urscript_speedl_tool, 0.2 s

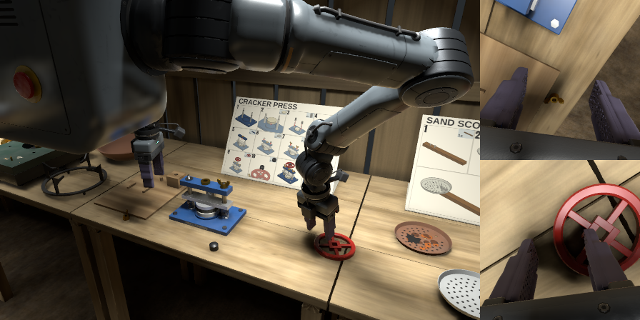R 204 557 758, 19 97 16, 66 0 -75, 50. L -255 448 870, 1 100 0, -16 0 -99, 66. Base. Camera 595, -1 42 91, 100 2 0

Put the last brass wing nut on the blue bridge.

speedl(in_tool([0.000, 0.000, 0.000, 0.00, 0.00, 0.00]), a=5) # right
rq_move(120) # right
speedl(in_tool([-0.250, 0.017, 0.072, 0.01, 0.01, -0.40]), a=5) # left
rq_move(76) # left
set_base([0.000, 0.000, 0.00])
